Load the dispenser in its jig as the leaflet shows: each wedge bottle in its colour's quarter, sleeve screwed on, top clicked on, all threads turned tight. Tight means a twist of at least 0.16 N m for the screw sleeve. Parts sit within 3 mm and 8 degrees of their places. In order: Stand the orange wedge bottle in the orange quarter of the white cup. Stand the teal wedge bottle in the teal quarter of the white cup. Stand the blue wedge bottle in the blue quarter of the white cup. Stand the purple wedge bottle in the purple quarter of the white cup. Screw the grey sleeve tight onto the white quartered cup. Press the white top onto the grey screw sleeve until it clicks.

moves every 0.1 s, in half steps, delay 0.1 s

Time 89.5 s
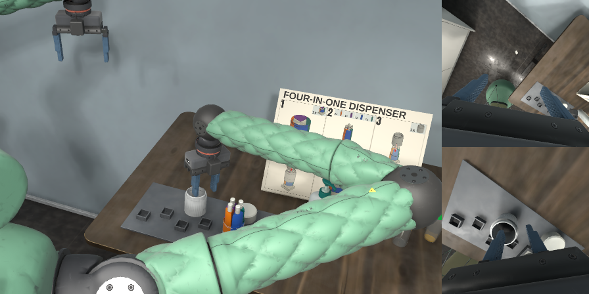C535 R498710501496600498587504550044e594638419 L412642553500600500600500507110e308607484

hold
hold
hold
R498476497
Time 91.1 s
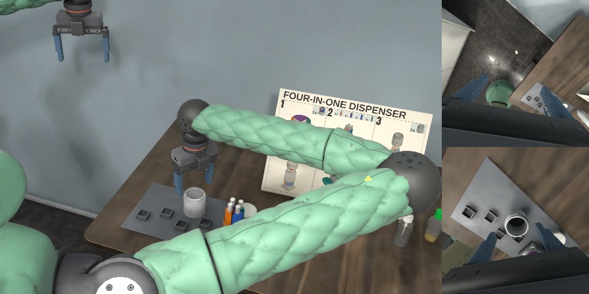C535 R491704498500600501581499559081e591633423 L412642554500600500600500507110e308607484

R500562500
R501550497
R499528498
R498512497
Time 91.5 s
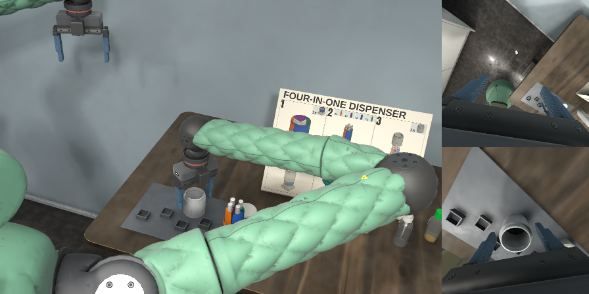C535 R492716498500600500581500559081e591635425 L413642554500600500600500507110e308607484

hold
hold
R499496498500500500460
R499496498500500500460
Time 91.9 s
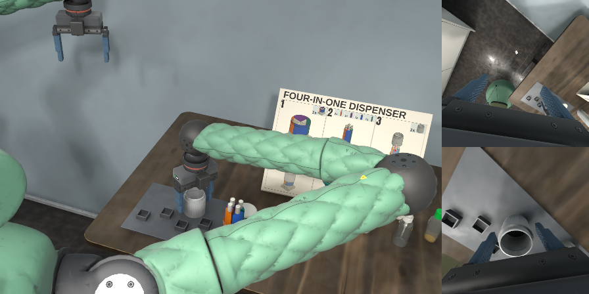C535 R492718498500600500581500559081e591635425 L412642554500600500600500507110e308607484

R499496498502500499460
R499496498502500499460
R499496498500500500490
R499496498500500500490
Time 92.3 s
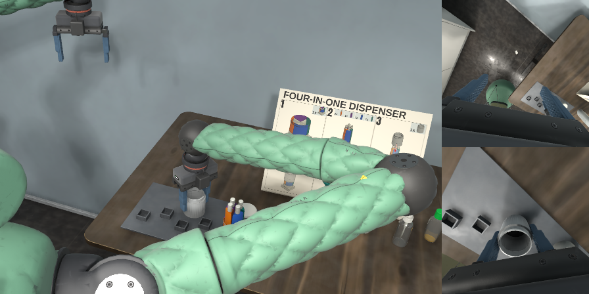C535 R492718498500600500581500559059e591635425 L413642554500600500600500507110e308607484

R499496498500500500490
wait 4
R497480499e499498505
R499456498e498496501
R500422496e500488493
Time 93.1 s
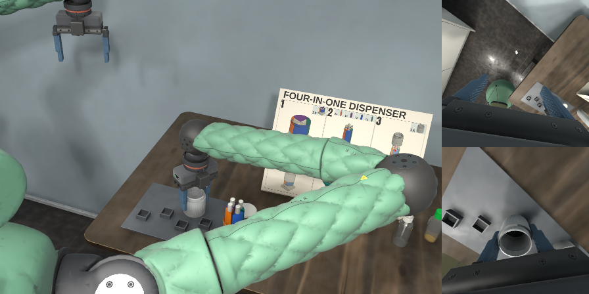C535 R492717498500600500581500559059e591635425 L413642554500600500600500507110e308607484

R504394491e503484482
R521384476500504500500e513498462
R541392460499506498500e523522445
R565422437499508498500
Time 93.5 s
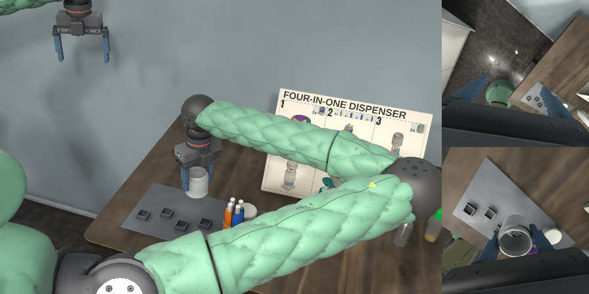C535 R494697496500600500581500558059e593634418 L412642554500600500600500507110e308607484

R582454422500510500500
R584476421498510501500
R571488431497508499500
R548498451498506497500
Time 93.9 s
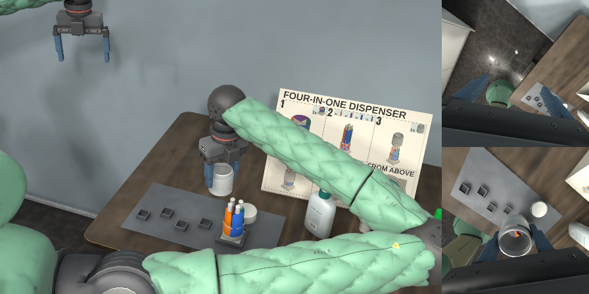C535 R511685481499600501585501552059e601656397 L413642553500600500600500507110e308607484

R523504472
R509504488
hold
hold
